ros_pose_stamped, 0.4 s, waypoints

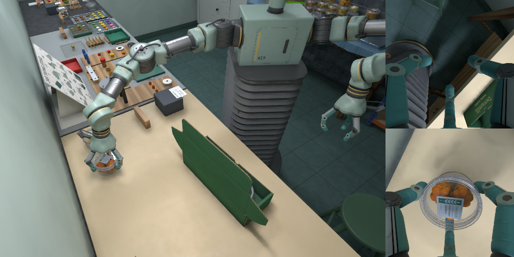R 491 -698 60, 13 -14 -98, -67 72 -19, 83, tips 0 -49 146, 44 26 147, -42 24 147. L 447 192 164, 19 -4 -98, 97 13 19, 70, tips 0 43 145, 37 -21 145, -37 -21 145. Base. Camera 1039 -350 805, -70 0 -72, 1 100 -2
right_pose: {position: {x: 0.4915, y: -0.6985, z: 0.0599}, orientation: {x: -0.365, y: 0.926, z: -0.090, w: 0.036}}
right_gripper: {position: 0.0835}
right_thumb: {thumb_x: 0.0000, thumb_y: -0.0492, thumb_z: 0.1463}
right_index: {index_x: 0.0439, index_y: 0.0262, index_z: 0.1467}
right_middle: {middle_x: -0.0425, middle_y: 0.0242, middle_z: 0.1467}
left_pose: {position: {x: 0.4467, y: 0.1921, z: 0.1644}, orientation: {x: 0.657, y: 0.747, z: 0.048, w: 0.087}}
left_gripper: {position: 0.0701}
left_thumb: {thumb_x: 0.0000, thumb_y: 0.0432, thumb_z: 0.1454}
left_index: {index_x: 0.0373, index_y: -0.0213, index_z: 0.1451}
left_middle: {middle_x: -0.0374, middle_y: -0.0214, middle_z: 0.1453}
base: {forward: 0.0000, left: 0.0000, turn_left: 0.000}

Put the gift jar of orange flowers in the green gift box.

right_pose: {position: {x: 0.4761, y: -0.6806, z: 0.1387}, orientation: {x: -0.359, y: 0.928, z: -0.090, w: 0.036}}
right_gripper: {position: 0.0689}
right_thumb: {thumb_x: 0.0000, thumb_y: -0.0353, thumb_z: 0.1451}
right_index: {index_x: 0.0249, index_y: 0.0062, index_z: 0.1417}
right_middle: {middle_x: -0.0375, middle_y: 0.0213, middle_z: 0.1459}
left_pose: {position: {x: 0.4465, y: 0.1926, z: 0.1645}, orientation: {x: 0.657, y: 0.747, z: 0.048, w: 0.088}}
left_gripper: {position: 0.0702}
left_thumb: {thumb_x: 0.0000, thumb_y: 0.0432, thumb_z: 0.1453}
left_index: {index_x: 0.0374, index_y: -0.0212, index_z: 0.1451}
left_middle: {middle_x: -0.0375, middle_y: -0.0213, middle_z: 0.1452}
base: {forward: -0.0001, left: -0.0001, turn_left: 0.000}
